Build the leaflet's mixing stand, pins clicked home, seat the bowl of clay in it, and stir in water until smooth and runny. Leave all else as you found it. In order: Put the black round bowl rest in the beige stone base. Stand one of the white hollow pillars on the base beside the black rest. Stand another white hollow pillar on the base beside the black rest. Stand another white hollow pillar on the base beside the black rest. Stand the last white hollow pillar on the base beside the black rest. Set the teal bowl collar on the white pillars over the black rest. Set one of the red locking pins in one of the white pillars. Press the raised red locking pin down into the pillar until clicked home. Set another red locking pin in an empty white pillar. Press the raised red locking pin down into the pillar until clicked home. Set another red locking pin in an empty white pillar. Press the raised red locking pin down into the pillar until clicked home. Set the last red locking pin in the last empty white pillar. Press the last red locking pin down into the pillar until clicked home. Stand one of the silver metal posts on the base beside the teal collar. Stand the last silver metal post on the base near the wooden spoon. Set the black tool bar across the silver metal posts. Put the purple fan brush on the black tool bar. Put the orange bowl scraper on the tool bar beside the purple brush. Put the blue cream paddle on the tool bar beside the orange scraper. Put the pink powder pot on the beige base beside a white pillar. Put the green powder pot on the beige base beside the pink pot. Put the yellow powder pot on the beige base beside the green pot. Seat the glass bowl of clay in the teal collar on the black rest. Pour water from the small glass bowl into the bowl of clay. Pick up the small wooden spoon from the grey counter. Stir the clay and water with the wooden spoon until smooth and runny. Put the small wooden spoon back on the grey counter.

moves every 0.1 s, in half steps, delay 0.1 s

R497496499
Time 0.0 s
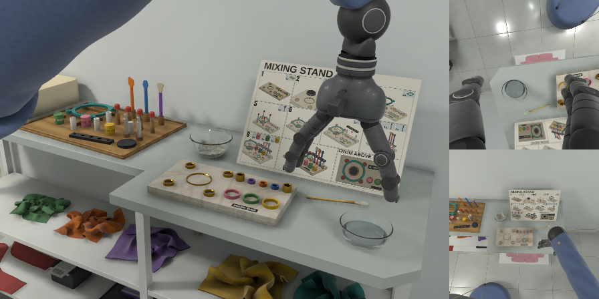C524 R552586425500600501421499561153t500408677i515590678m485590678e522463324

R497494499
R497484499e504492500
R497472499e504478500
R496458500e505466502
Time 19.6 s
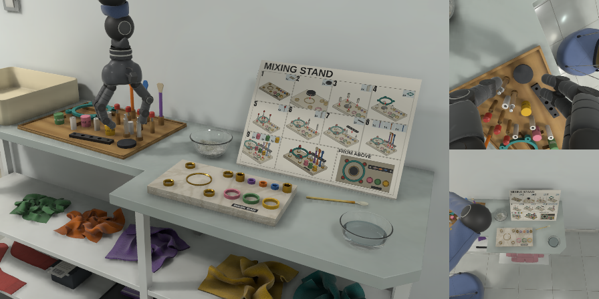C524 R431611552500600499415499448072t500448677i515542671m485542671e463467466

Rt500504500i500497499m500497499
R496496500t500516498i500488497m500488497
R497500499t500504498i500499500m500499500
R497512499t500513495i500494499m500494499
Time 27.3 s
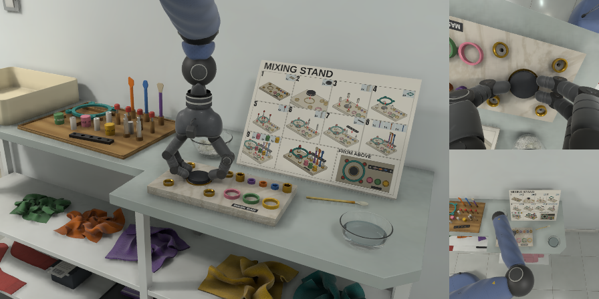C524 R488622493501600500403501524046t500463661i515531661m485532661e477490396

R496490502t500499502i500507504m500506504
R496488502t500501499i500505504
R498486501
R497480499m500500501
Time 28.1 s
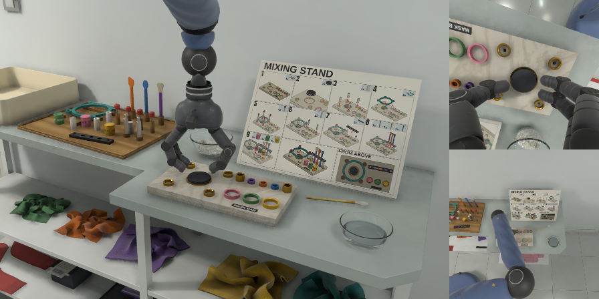C524 R488616493501600500403501524054t500462663i515538665m485538665e477487394

R496462502
R496476502
R498490501
hold
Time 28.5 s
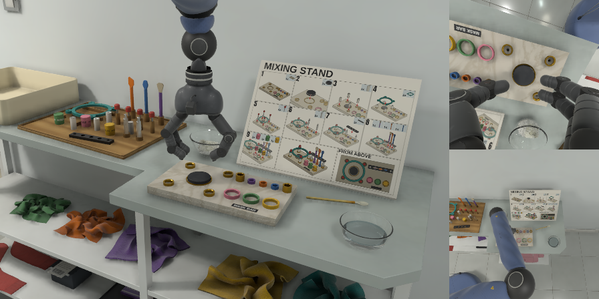C524 R488609493501600500403501524054t500461663i515538665m485538665e476484393

hold
hold
Rt500493506i500506505m500507505
Rt500476514i500523513m500523513
Rt500461515i500537514m500537514
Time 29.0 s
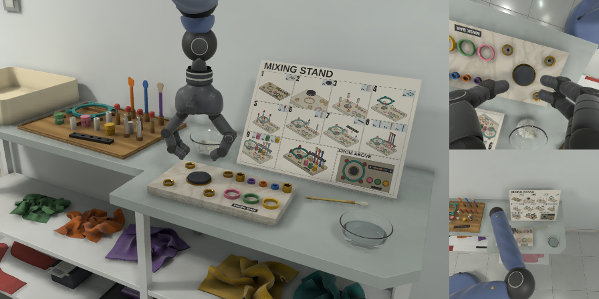C524 R488609493501600500403501524062t500457667i515542668m485541668e476484393

Rt500459508i500543508m500543508
Ri500527502m500527502
Rt500484497i500516498m500516498
Rt500493498
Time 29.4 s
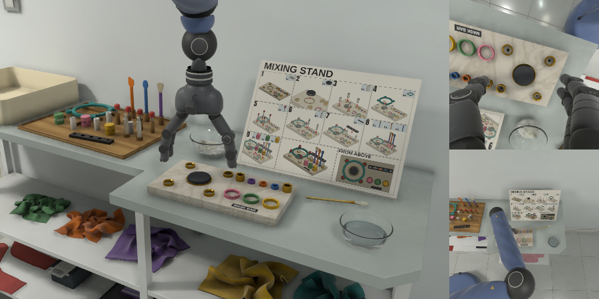C524 R488609493501600500403501524151t500413678i515587679m485586679e476484393

hold
hold
R496476502t500505500i500496500m500496500e498490501
R496454502t500513500i500488500m500488500e496478495
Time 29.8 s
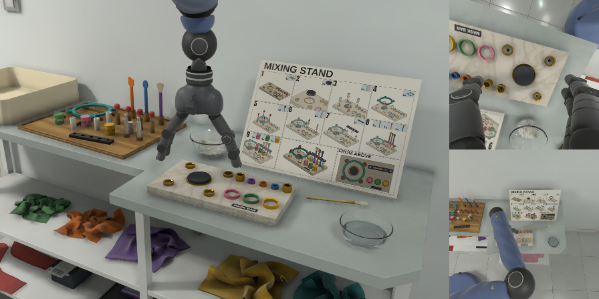C524 R488609493501600500403501524153t500408677i515590678m485590678e476483393

R496430502i500488500m500488500e493470490
R497418499t500510500i500489500m500489500e492468488
R497412499t500507500i500489500m500489500e491464491
R496414500t500506500i500489500m500489500e488450499
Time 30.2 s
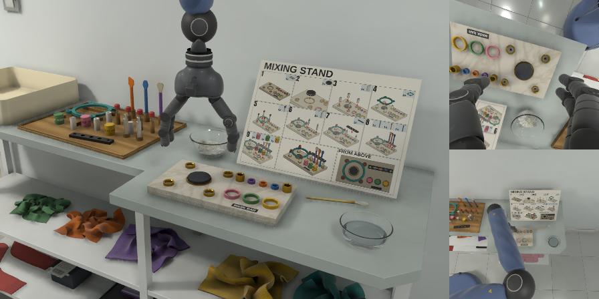C524 R488595493501600501403501524131t500422677i515576678m485576678e474476390

R497414504t500506500i500489500m500489500e484436499
R497412504t500506500i500489500m500489500e485442500
R492414511t500507500i500489500m500489500e487456506
R482424524t500508500i500489500m500489500e488450521
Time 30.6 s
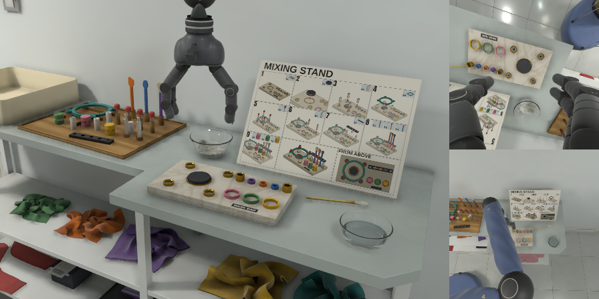C524 R488579494501600501403501524113t500429677i515564678m485564678e471466389

R463448553499504503500t500509500i500489500m500488500e489446552
R445470581499506503500t500509500i500488500m500488500e494458578
R432494600499506503500t500509500i500488500m500488500e502484594
R427508605501506502500t500509500i500488500m500488500e504498598
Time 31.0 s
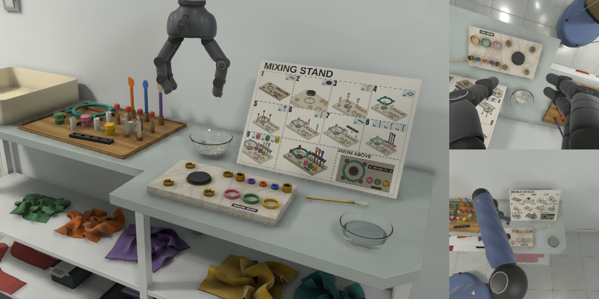C524 R481568504500600500403500526089t500439677i515551678m485550678e469455399

R425514608502506504500t500509500i500488500m500488500e504506602
R423516604502506504500t500509500i500488500m500488500e501510601
R424516606502506504500t500511500i500487500m500488500e499514602
R426522605504506503500t500512500i500487500m500487500e495520602
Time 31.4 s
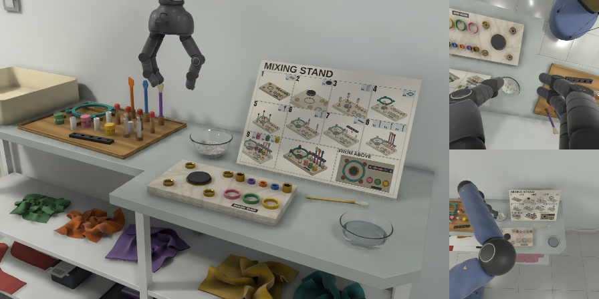C524 R464572528498600500405498531061t500451677i515535678m485534678e469455427

R426526607504506503500t500512500i500489500m500489500e491524604
R427530603503506501500t500513500i500494500m500494500e488528603
R427530603503508501500t500513500i500496500m500497500e485530604
R427534603504508503500t500513500e482534603
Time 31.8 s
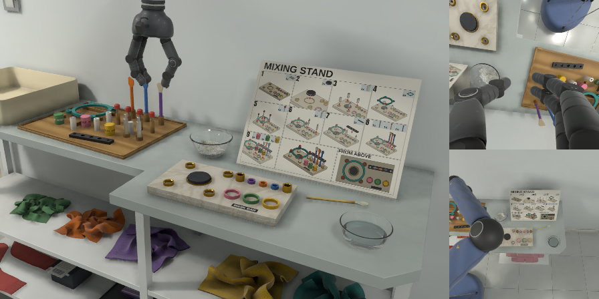C524 R450578551496600501406496535035t500466677i515523678m485523678e466459449

R428538602504506503500t500502499i500497499m500497499e478538603
R432542596504504503500t500504500i500499500m500499500e475542598
R446556574503504501500t500503500
R462572551503504501500t500504500i500501500
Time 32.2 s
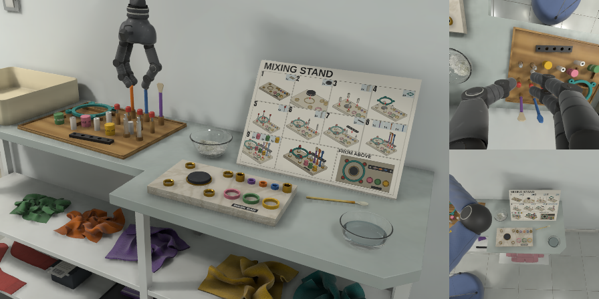C524 R437585569494600502408494539026t500473677i515521678m485521678e462464466

R481582525e504574533
R493582508e509576520
R497568499e509558509
R497546499
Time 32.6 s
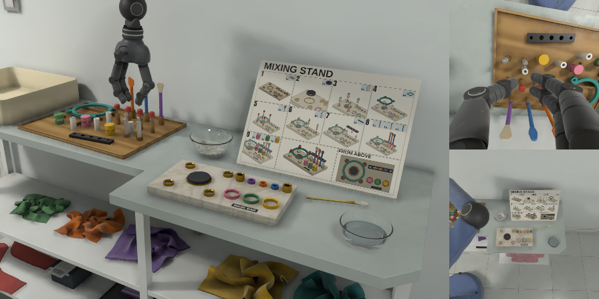C524 R432604576493600502409493541023t500477677i515522678m485522678e461480475

R496522500
hold
R497498499
hold
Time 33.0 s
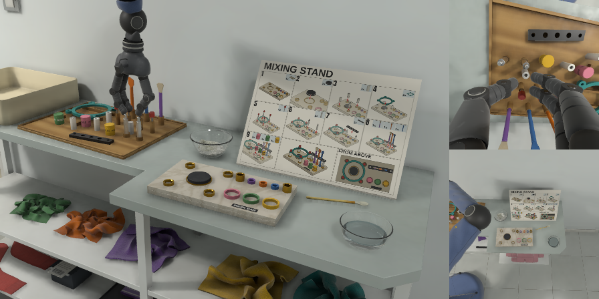C524 R432608577494600503409493540023t500477677i515522678m485522678e462482476

hold
hold
R496508495
R491520491
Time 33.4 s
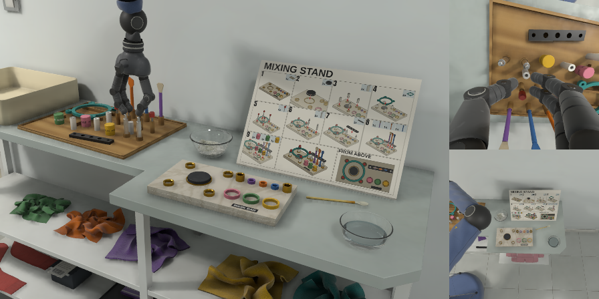C524 R432608576494600503409493540023t500477677i515522678m485521678e462482475

R491532491
R494536496
R496536500
R494530501
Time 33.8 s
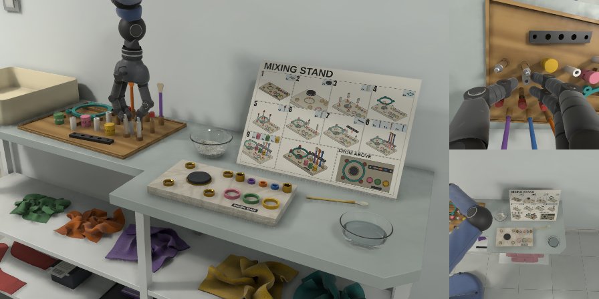C524 R431615575494600503409493540023t500477677i515522678m485521678e463487476

R496518500
hold
hold
hold
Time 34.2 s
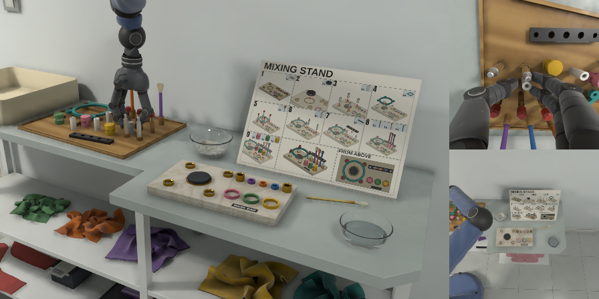C524 R431619575494600503409493540023t500477677i515522678m485522678e463489476

Rt500505500i500496500m500495500
Ri500495500m500494500
Rt500505500i500495500m500494500
Rt500505500i500495500m500494500
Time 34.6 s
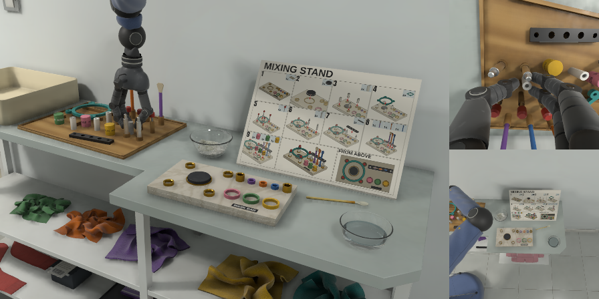C524 R431619575494600503409493540016t500480677i515519678m485518678e463489476

Rt500505500i500495500m500494500
Rt500505500i500495500m500494500
Rt500501500i500495500m500499500
Rt500505498i500497499m500496498
